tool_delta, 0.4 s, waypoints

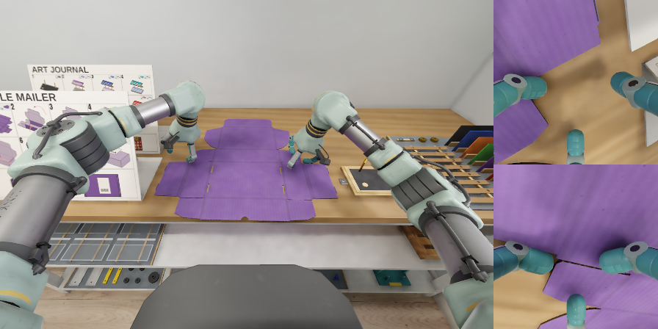R 176 468 520, -16 96 20, -97 -19 14, 45, tips 0 -29 131, 26 15 132, -27 16 133. L -227 449 548, -31 93 17, -94 -28 -19, 66, tips 0 43 146, 31 -20 144, -37 -21 146. Base. Head 0 43. Camera 473, 0 68 73, 100 0 0

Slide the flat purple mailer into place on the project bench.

R505497499499500501504t500495503i501500500m500499500 L505500497500499500510i513495503m500500500 B420486501
